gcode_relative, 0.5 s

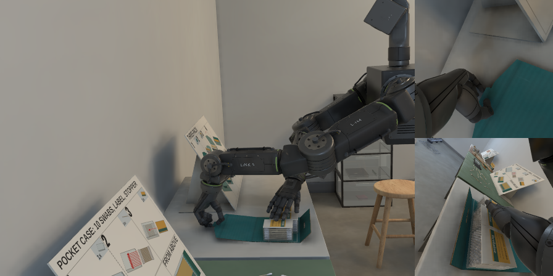R 406 249 18, 6 13 -99, 38 91 14, 26, tips 47 87 62, 22 122 80, 3 129 86, -15 122 82, -34 103 71. L 631 286 7, -37 20 -91, -85 31 41, 8, tips 15 -25 91, 15 -54 91, 5 -36 62, -8 -33 55, -18 -33 50. Base. Camera 400 1532 532, 18 -96 -19, -98 -17 -7

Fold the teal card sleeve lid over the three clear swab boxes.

T1 G91 G1 X0.0 Y0.0 Z0.0 A0.0 B0.0 C0.0 S10.5
T1 M100 (middle) 1.0 0.2 -0.7
T2 G91 G1 X-3.2 Y0.0 Z0.2 A-0.1 B-0.1 C0.0 S7.5
T2 M100 (index) -0.9 -0.4 0.7
